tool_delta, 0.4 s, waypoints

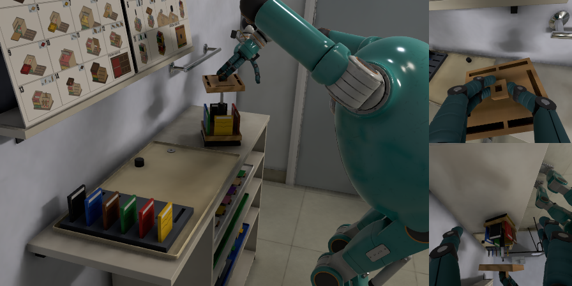R 115 438 1672, -16 82 -54, 95 -1 -30, 126, tips 0 -75 146, 12 74 147, -12 74 147. L 40 365 1434, -70 71 -8, 8 18 98, 19, tips 0 18 146, 12 -16 146, -12 -20 147. Base. Camera 611, 1 40 92, 100 -3 0

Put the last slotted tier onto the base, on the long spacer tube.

R500500500500500500500 L491505508505505499485t500493498i500499500m500508497 B500500500
